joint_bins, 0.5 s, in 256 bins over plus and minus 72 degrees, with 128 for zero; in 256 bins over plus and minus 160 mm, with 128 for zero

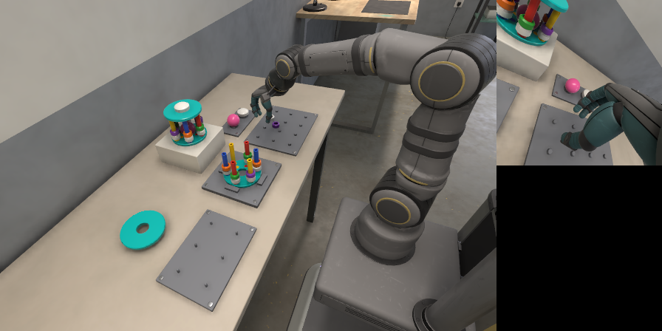R joints 16 -4 -7 113 -5 35 8, 451 -162 103, -1 1 -100, 89 -46 -1, 36, tips 12 15 104, 17 64 106, 3 63 105. Torso joints 434. Base. Camera 163 454 545, 36 -63 -68, -90 -44 -7

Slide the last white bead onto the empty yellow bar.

144 157 122 104 161 126 86 113 128 128 128 128 128 128 128 128 128 128 128 128 128
